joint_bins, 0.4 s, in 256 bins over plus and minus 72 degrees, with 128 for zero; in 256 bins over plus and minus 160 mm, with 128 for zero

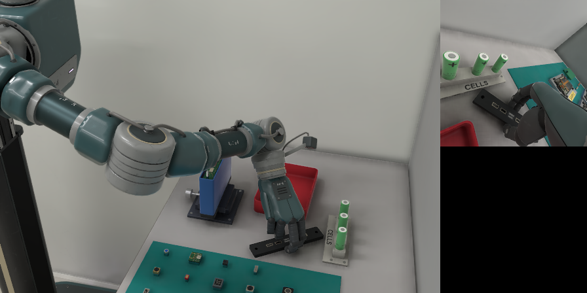R joints 76 18 -99 77 47 -93 122, 618 -78 815, 0 -1 -100, 54 -84 1, 31, tips 15 25 124, 24 71 125, 6 71 126, -10 42 57, -22 42 51. Torso joints 685. Base. Camera 655 -917 1568, -18 83 -54, 98 21 0

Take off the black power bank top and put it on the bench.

131 130 130 132 130 124 127 134 128 120 128 128 134 128 128 134 127 128 126 133 128 127 131 128 128 128 128
